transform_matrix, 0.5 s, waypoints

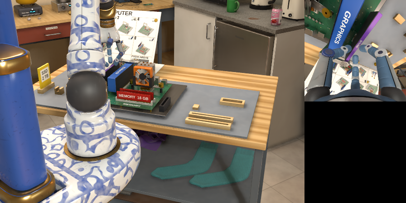R 460 351 124, 5 2 -100, -37 93 0, 24, tips 0 -19 147, 17 11 147, -17 11 147. Base. Camera -520 -762 638, 67 61 -43, 67 -74 -2
matrix: -0.926 -0.375 0.053 0.460 -0.374 0.927 0.018 0.351 -0.056 -0.003 -0.998 0.124; gripper: 0.024; thumb: 0.000 -0.019 0.147; index: 0.017 0.011 0.147; middle: -0.017 0.011 0.147
base: 0.000 0.000 0.000

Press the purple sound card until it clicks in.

matrix: -0.927 -0.376 -0.001 0.460 -0.376 0.927 -0.007 0.351 0.004 -0.006 -1.000 0.126; gripper: 0.017; thumb: 0.000 -0.015 0.147; index: 0.013 0.007 0.146; middle: -0.014 0.008 0.146
